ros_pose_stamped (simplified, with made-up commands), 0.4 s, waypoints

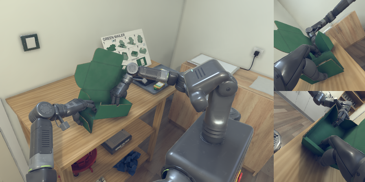R 558 -116 879, -6 17 -98, -9 98 17, 7, tips 16 34 123, 23 56 124, 6 56 123, -10 44 55, -22 42 51. L 558 87 934, 0 -48 -87, -1 87 -48, 68, tips 15 -2 124, 23 -85 125, 6 -85 125, -10 -40 63, -22 -40 57. Base. Camera 10 451 1531, 50 -66 -56, -75 -65 9
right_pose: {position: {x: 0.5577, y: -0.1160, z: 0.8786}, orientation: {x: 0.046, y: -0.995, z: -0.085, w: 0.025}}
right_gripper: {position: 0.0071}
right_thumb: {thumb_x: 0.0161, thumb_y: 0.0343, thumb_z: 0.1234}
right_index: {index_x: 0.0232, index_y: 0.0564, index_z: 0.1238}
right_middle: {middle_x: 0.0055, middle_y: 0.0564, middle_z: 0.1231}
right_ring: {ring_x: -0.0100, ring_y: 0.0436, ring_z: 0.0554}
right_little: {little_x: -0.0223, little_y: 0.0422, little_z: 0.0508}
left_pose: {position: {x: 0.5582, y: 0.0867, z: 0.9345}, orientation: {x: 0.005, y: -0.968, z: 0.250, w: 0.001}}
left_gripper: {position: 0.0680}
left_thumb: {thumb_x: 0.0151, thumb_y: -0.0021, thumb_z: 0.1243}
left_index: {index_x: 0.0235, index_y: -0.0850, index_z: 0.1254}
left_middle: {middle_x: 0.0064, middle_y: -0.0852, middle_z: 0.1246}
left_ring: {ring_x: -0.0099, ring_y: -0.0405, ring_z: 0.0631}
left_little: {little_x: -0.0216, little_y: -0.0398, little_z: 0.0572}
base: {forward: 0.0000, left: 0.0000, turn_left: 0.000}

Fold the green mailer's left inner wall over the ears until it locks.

right_pose: {position: {x: 0.5564, y: -0.1148, z: 0.8710}, orientation: {x: 0.048, y: -0.995, z: -0.080, w: 0.027}}
right_gripper: {position: 0.0003}
right_thumb: {thumb_x: 0.0167, thumb_y: 0.0420, thumb_z: 0.1213}
right_index: {index_x: 0.0228, index_y: 0.0537, index_z: 0.1231}
right_ring: {ring_x: -0.0102, ring_y: 0.0428, ring_z: 0.0564}
right_little: {little_x: -0.0219, little_y: 0.0422, little_z: 0.0509}
left_pose: {position: {x: 0.5579, y: 0.0862, z: 0.9236}, orientation: {x: 0.004, y: -0.985, z: 0.171, w: 0.003}}
left_gripper: {position: 0.0472}
left_thumb: {thumb_x: 0.0161, thumb_y: -0.0123, thumb_z: 0.1243}
left_index: {index_x: 0.0234, index_y: -0.0808, index_z: 0.1254}
left_middle: {middle_x: 0.0065, middle_y: -0.0802, middle_z: 0.1246}
left_ring: {ring_x: -0.0099, ring_y: -0.0405, ring_z: 0.0639}
left_little: {little_x: -0.0214, little_y: -0.0399, little_z: 0.0572}
base: {forward: 0.0000, left: 0.0001, turn_left: 0.000}
